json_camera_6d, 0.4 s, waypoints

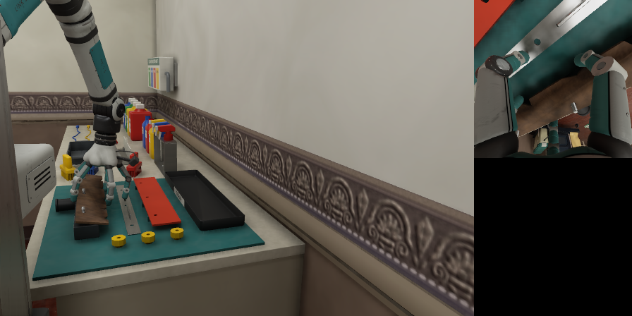R -403 103 1083, -17 97 17, -91 -9 -40, 138, tips 0 -71 148, 63 -21 147, 45 66 147, -46 66 147, -64 -21 147. Camera 411, 3 -97 -23
{"arm": {"position": [-0.403, 0.103, 1.083], "rotation": [0.368, 0.226, -0.902, -0.914, -0.090, -0.396], "gripper": 0.138, "thumb": [0.000, -0.071, 0.148], "index": [0.063, -0.021, 0.147], "middle": [0.045, 0.066, 0.147], "ring": [-0.046, 0.066, 0.147], "little": [-0.064, -0.021, 0.147]}}

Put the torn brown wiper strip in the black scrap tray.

{"arm": {"position": [-0.402, 0.102, 1.084], "rotation": [0.369, 0.226, -0.901, -0.914, -0.090, -0.397], "gripper": 0.117, "thumb": [0.000, -0.068, 0.147], "index": [0.061, -0.019, 0.147], "middle": [0.040, 0.054, 0.148], "ring": [-0.040, 0.054, 0.148], "little": [-0.062, -0.020, 0.147]}}
